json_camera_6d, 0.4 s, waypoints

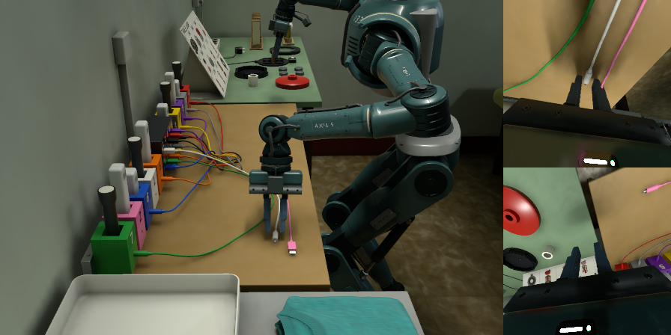R 88 -416 1916, -20 87 45, -11 43 -89, 26. L 51 127 1139, -1 99 10, 100 1 -6, 20. Base. Camera 638, -2 -90 -43
{"right": {"position": [0.088, -0.416, 1.916], "rotation": [0.974, 0.227, -0.007, -0.107, 0.435, -0.894], "gripper": 0.026}, "left": {"position": [0.051, 0.127, 1.139], "rotation": [0.063, -0.102, 0.993, 0.998, 0.015, -0.062], "gripper": 0.020}, "base": [0.000, 0.000, 0.000]}

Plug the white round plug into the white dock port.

{"right": {"position": [0.088, -0.415, 1.916], "rotation": [0.974, 0.227, -0.007, -0.107, 0.435, -0.894], "gripper": 0.026}, "left": {"position": [0.051, 0.141, 1.147], "rotation": [0.073, -0.102, 0.992, 0.997, 0.021, -0.071], "gripper": 0.020}, "base": [0.000, 0.000, 0.000]}
